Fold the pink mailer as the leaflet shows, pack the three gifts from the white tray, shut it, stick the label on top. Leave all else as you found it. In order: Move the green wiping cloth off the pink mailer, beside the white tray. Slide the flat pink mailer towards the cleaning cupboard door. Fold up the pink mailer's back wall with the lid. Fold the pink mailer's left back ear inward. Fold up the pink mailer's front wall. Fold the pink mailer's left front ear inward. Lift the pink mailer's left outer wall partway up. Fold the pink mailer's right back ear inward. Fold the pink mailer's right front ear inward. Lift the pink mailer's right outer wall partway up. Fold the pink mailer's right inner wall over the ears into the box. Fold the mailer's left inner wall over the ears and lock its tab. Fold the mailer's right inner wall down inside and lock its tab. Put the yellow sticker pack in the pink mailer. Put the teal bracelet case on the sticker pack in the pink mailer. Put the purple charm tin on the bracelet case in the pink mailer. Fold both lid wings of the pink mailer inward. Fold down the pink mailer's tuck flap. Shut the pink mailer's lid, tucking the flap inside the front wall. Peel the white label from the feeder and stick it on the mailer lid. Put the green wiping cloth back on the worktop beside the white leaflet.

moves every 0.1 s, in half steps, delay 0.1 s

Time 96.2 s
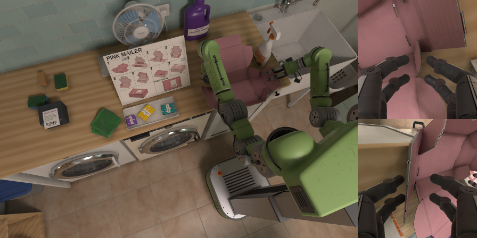C568 R640753420436577500430441460041t518472646i518529647m482529646r482471646e679722344 L556751414523597499403523509026t518521647i518479647m482480646r482520646e566702342

hold
hold
L498504506492500497500
L496512511487500493500
L502526507491502495500
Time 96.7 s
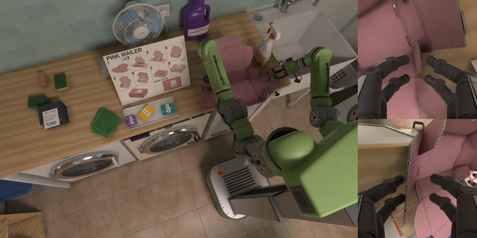C568 R640753420436577500430441460041t518472646i518529647m482529646r482471646e679722344 L556751414524597496403524508026t518521647i518479647m482480646r482520646e566701344

L509538499
L511540493500500500500
L512534491
L506518494
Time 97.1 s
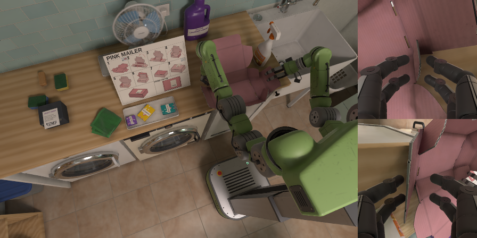C568 R640753420436577500430441460041t518472646i518529647m482529646r482471646e679722344 L557759415526596492404527508026t518521647i518479647m482480646r482520646e565702347

hold
hold
Lt500497500i500503500m500503500r500498500
Lt500495500i500505500m500505500r500496500
